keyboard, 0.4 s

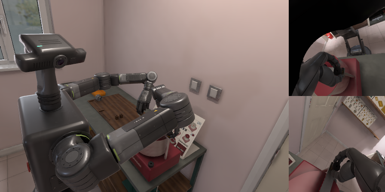R 179 524 682, 0 100 0, 61 0 -79, 24, tips 16 28 124, 24 67 125, 6 68 125, -10 41 65, -21 39 58. L 24 524 882, 0 100 -1, 35 0 94, 24, tips 15 -27 124, 24 -65 125, 7 -67 125, -10 -40 64, -21 -39 59. Base. Camera 812, 4 43 90, 100 -8 0

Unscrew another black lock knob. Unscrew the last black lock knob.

R> q43 x16 thumb 1 7 -3 index 0 -3 -1 middle 0 -2 -1 ring 0 0 -3 little 0 0 -2 L> a1 q43 x16 thumb 1 -1 -1 index 0 -1 1 middle 0 1 0 ring 0 0 -2 little 0 0 -3
